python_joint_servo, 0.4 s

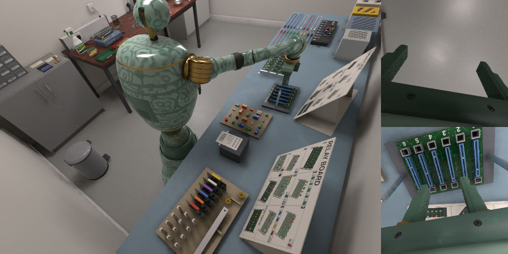R joints 72 1 65 81 67 139 144, 470 -528 955, 1 0 -100, 100 3 0, 49. L joints 14 -3 -22 91 42 -122 65, 398 105 706, 0 0 -100, 0 100 0, 110. Torso joints 326. Base. Camera -505 -683 1697, 45 46 -77, 57 -81 -15
right.servo_j([1.264, 0.018, 1.128, 1.409, 1.176, 2.430, 2.510])
right.gripper.move(0.049)
left.servo_j([0.251, -0.047, -0.391, 1.593, 0.741, -2.136, 1.132])
left.gripper.move(0.110)
torso.move(0.326)
base.move(0.000, 0.000, 0.000)

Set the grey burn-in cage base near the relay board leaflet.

right.servo_j([1.111, 0.040, 1.094, 1.363, 1.414, 2.346, 2.662])
